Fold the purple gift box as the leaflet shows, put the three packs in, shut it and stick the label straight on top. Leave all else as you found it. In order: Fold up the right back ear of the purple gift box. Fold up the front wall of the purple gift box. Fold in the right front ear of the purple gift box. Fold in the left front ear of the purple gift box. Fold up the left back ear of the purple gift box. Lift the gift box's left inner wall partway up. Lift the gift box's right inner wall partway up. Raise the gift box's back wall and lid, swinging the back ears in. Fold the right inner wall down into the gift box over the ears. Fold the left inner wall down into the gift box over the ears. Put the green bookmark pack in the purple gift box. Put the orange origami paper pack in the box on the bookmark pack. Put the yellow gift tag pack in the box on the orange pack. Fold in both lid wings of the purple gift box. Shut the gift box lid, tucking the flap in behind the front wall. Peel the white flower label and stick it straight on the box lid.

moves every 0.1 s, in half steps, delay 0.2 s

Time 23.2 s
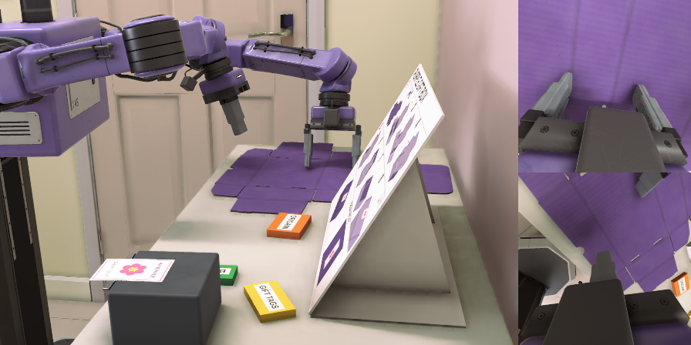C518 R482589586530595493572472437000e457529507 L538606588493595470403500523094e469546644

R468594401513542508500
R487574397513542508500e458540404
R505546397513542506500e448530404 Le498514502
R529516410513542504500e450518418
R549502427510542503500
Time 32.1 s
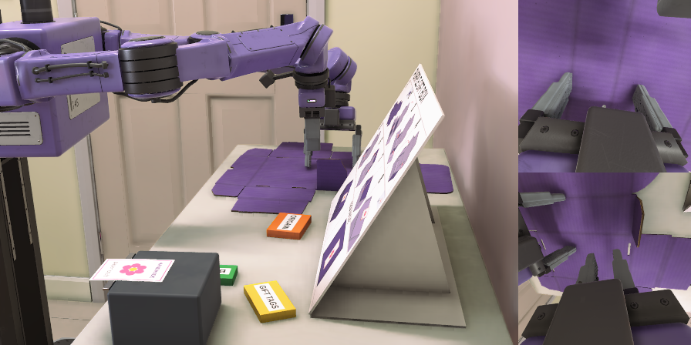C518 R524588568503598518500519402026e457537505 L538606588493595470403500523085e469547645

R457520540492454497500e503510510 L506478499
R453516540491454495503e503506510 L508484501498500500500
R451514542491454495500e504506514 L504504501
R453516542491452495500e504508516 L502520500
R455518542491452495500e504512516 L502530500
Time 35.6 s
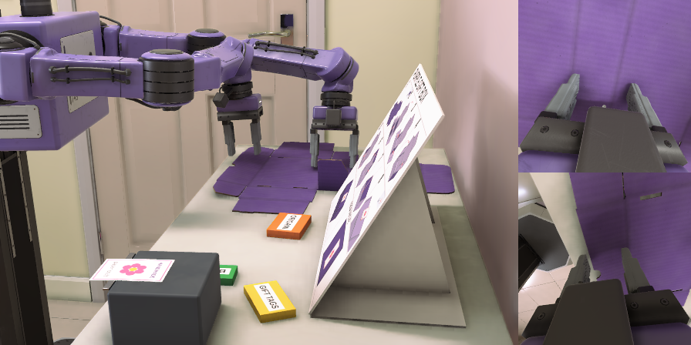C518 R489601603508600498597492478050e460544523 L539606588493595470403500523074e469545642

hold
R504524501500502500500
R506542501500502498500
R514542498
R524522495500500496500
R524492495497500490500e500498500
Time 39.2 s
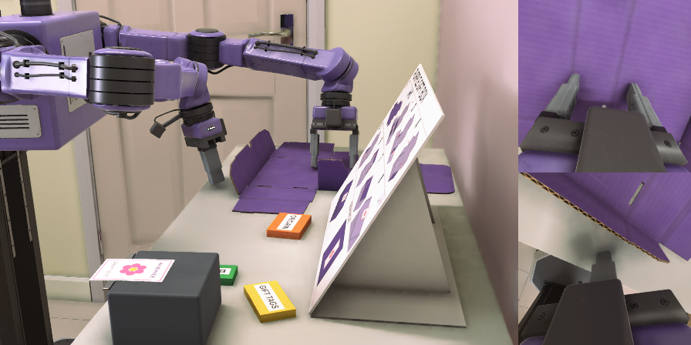C518 R477606561522597495543485411000e447539483 L539606588493595470403500523074e469545642

R573486453505534507500
R583490470505532509500
R590496491505532511500e522502528
R589502519505532511500
R580504545505532511500
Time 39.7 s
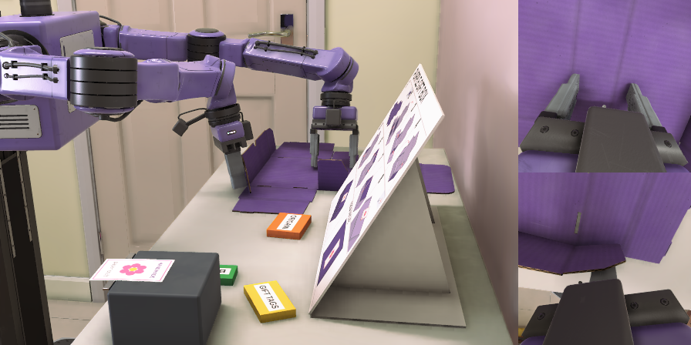C518 R492604552516599495519492402000e446538481 L539606588493595470403500523074e469545642

R558502565505530511500
R536502576507530511500
R511502575507530509500e530498565
R496504565507532509500e520502548
R486504550505532509500
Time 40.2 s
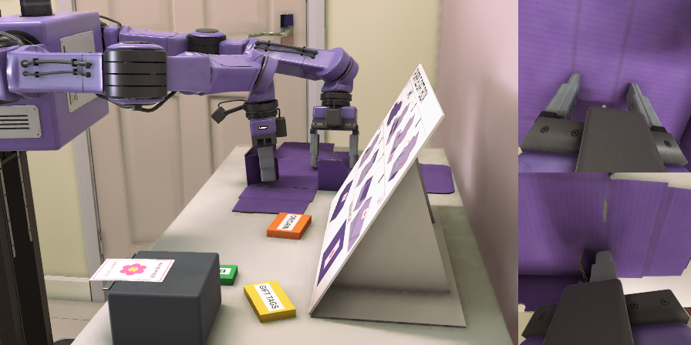C518 R503604565506600497496497400000e455538497 L539606588493595470403500523074e469545642

R488504536505530511500
R517502522505520507500
R552504512
R582504494e513514539
R594504474e512518535
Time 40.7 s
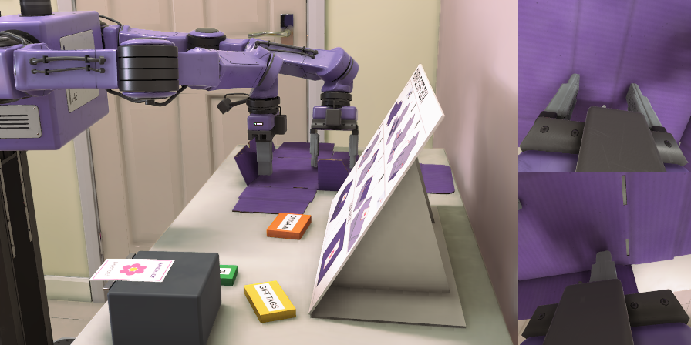C518 R505604573500600500477500403000e457537504 L539606588493595470403500523074e469545642

R581502440e500516502
R559500408500500500513e492510469
R523500392502500500500e479504430
R493502392504500500525e466500407
R472502401506500499500e455500397
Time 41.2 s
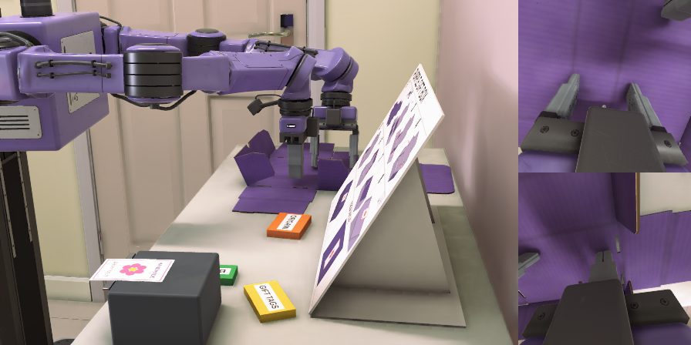C518 R517603557500600501477500403025e457540503 L539606588493595470403500523074e469545642

R462504404506500499513e449500399
R458504406506500499500e444502406
R454506409506500499512e436500407
R451508409506500499500e431502414
R451512415506500501500e432504424
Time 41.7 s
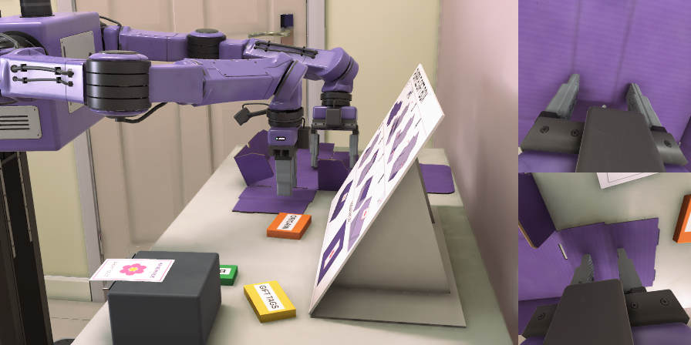C518 R508603537502600505477506403050e446540481 L539606588493595470403500523074e469545642

R467508442e451506450 Le498510502
hold
R499504494
hold
hold
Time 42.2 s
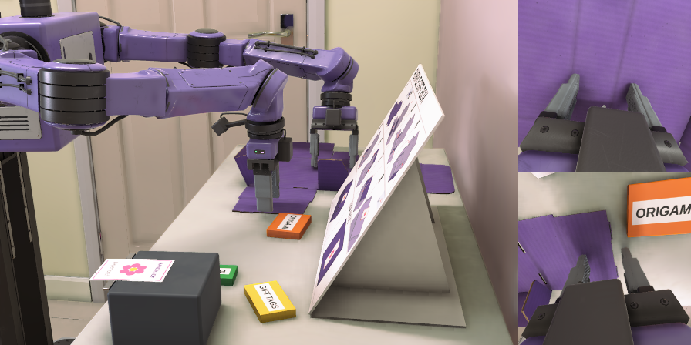C518 R502604528502600508477508403050e436541471 L539606588493595470403500523074e469546642

R500504500 L500502500502500500500
R498502502 L496484502506500499520
R496502502 L471480512506500499500
R494498503 L440482521506500499500
R492498503 L411492531506500497500
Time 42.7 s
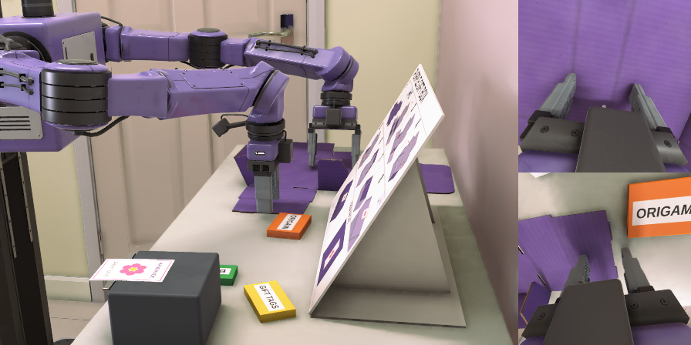C518 R502605528501600508477508403050e436541471 L538604588493596472403500523094e469544645

R493498505 L392502538506500499500e480474629
R494502503 L388506538506500499500e474482616
R492502503 L401508530
R492502503 L428506519
R492500503 L455506512
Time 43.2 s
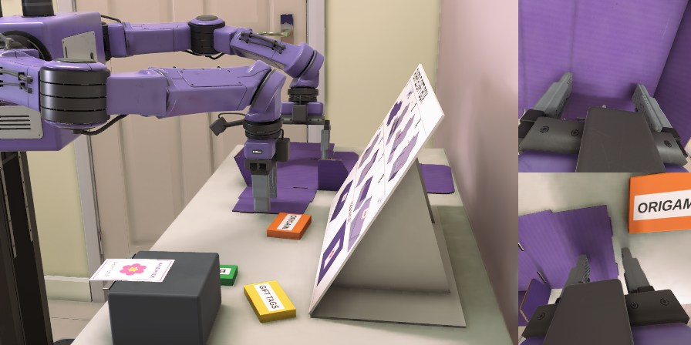C518 R500604528501600508477508403050e436541471 L517604595495597476403501522094e466538671

R494506503 L475510507
R497520506 L486524504
R500530514 L494532501
R505526524 L498532500
R510510529
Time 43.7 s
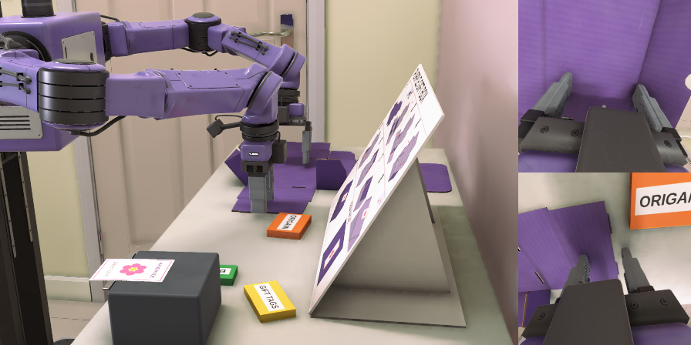C518 R499607530501600507477508403050e436541471 L511606597494597477403499523094e464538675

R509492527
R509474521e507496507
R509454525
R508444533
R512446533
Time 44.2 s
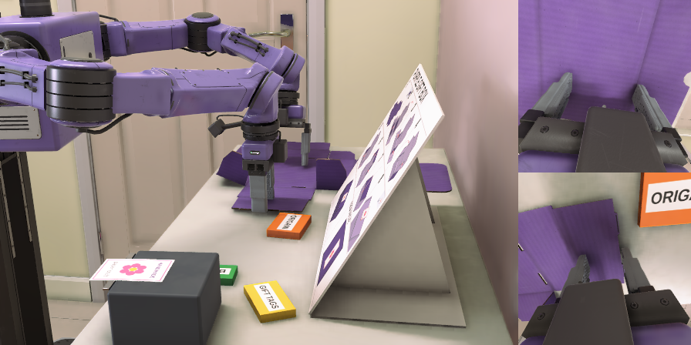C518 R500604534501600507478507403050e439540473 L511606597494597477403499523094e464538675

R509460523
R503492490
R495518460
R495526456
hold
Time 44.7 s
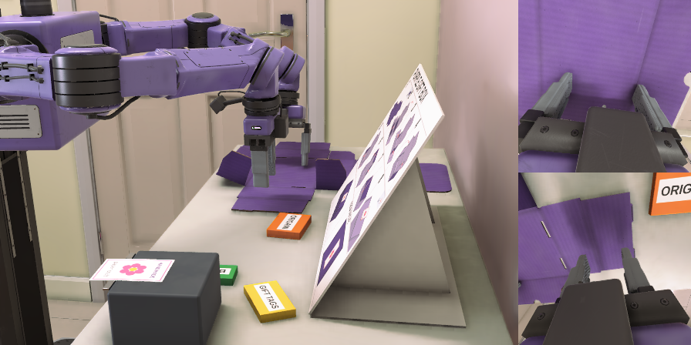C518 R500597535502600507477508403050e439537473 L511606597494597477403499523094e464538675

hold
hold
hold
L496502502
L495482505e494496515
L519476504498492498500
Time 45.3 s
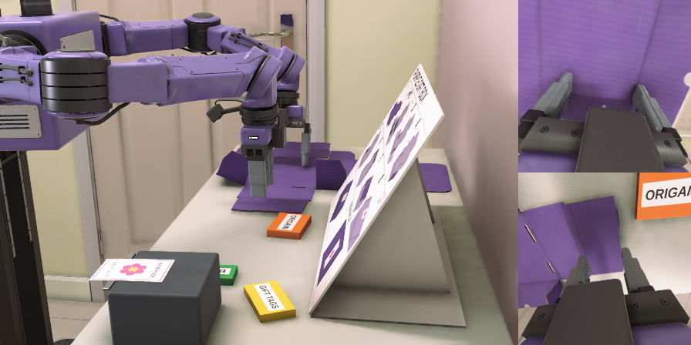C518 R499599532501600508477508403050e437538472 L511606597494597477403499523094e464538675

L549478502498482498500
L572490499498476498500
L574504499500476500500
L554508499500482500500
R500502500
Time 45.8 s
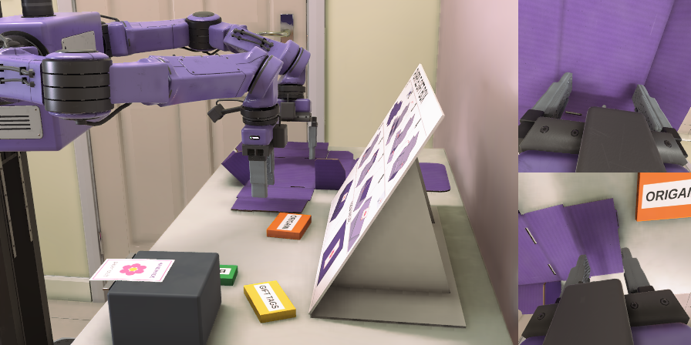C518 R500599532501600508477508403050e437538472 L520603597497597476401499511094e465537672

hold
L500498500
hold
Re500512498 L500502502e497508504
L498508512e496512513
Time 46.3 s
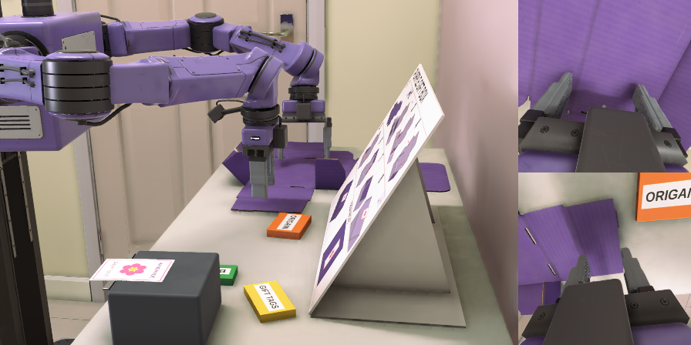C518 R500599532501600508477508403050e437538472 L523604597498597476400500507094e466537669

R502504500 L495518525
R510526499500498500500 L495524525
R518552498500496500500 L496532517
R517552508502496500500 L499526506
R515524520506496497500
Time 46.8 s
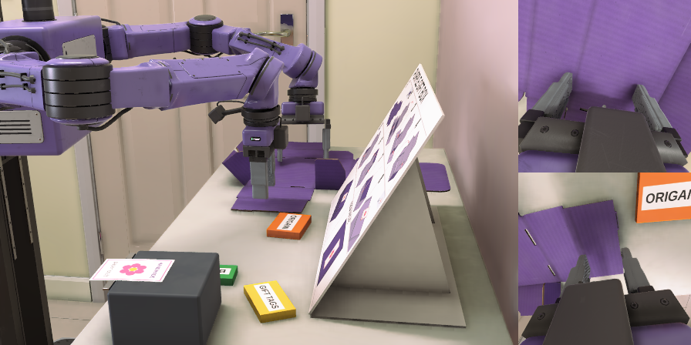C518 R501603532501600508478508403050e438541472 L523606601498597475400500507093e465539673

R512466529520498496500
R510420531533500494500e477488479
R513390541539500491500e477486479
R515388559537500493500e493484495
R520396580532500494500e516482516
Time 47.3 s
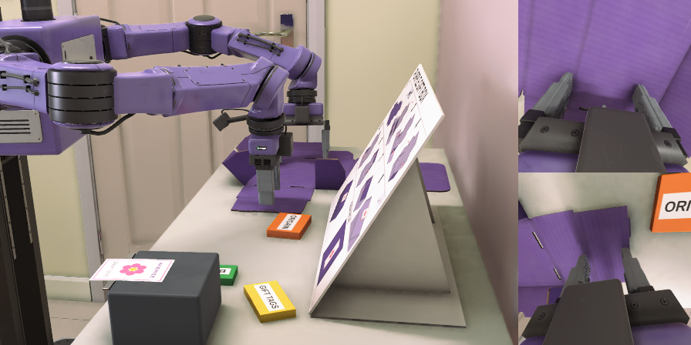C518 R503595537505597523480524405050e436540471 L523606601498597475400500507093e465539672

R522408598526500497490e532480532
R525430606516500498500e544480547
R526456610508500499478e554480562
R525486608e552488566
R523508602502500500470e549494567
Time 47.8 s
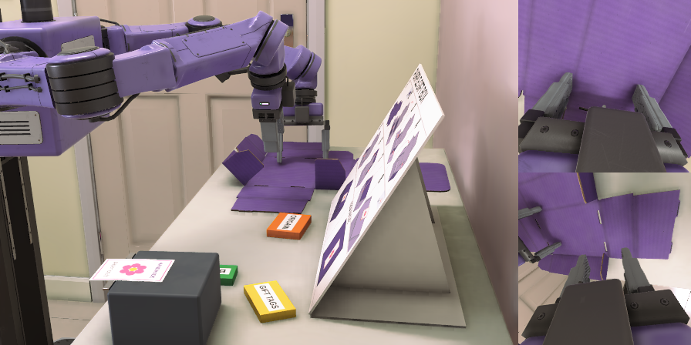C518 R507578554508592539481540410050e443536478 L523606601498597475400500507093e465539672

R521528586e539506558
R516532565500500500500e527510543
R510504531492500501500e516492530
R504464501484500502500e509464525
R499436476474500503500e503442522
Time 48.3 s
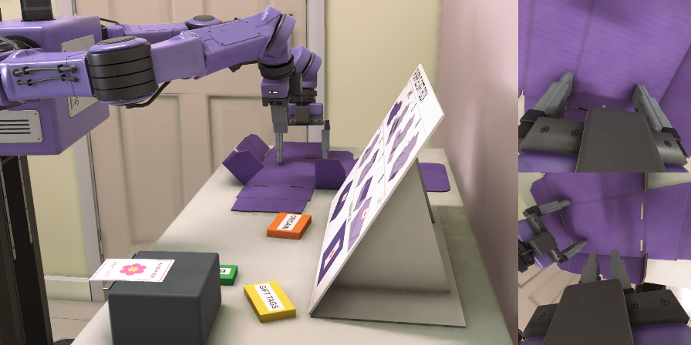C518 R511580574507592539481540410020e451536490 L523606601498597475400500507093e465539672

R494436468470498506500e501442522
R487466477474486501500
R481498494480470498510
R475524507485458494500
R471530514487454494513
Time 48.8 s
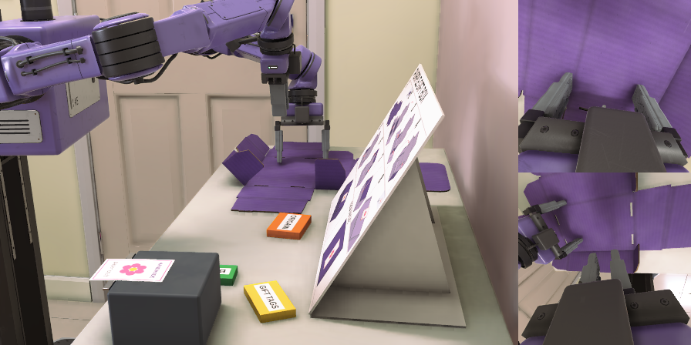C518 R509569569505597524485524404020e452526494 L523606601498597475400500507093e465539672

R471530514489454493500e504518501
R471530514489454493513e507520505
R473530513489452493500e507520505
R473530513487452494512e507514509
R474528515487454494500e505514505
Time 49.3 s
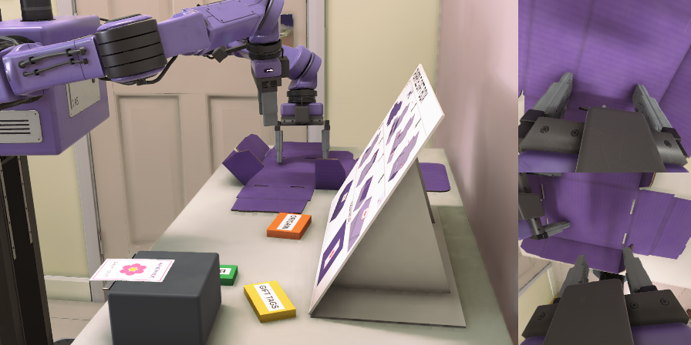C518 R502575571504599516519515403055e453530495 L523606601498597475400500507093e465540672

R474530515489454493512
R475530513489454493500
R475530513489454493513
R475530513487454494500e505516507
R477532513487454494500e507522511
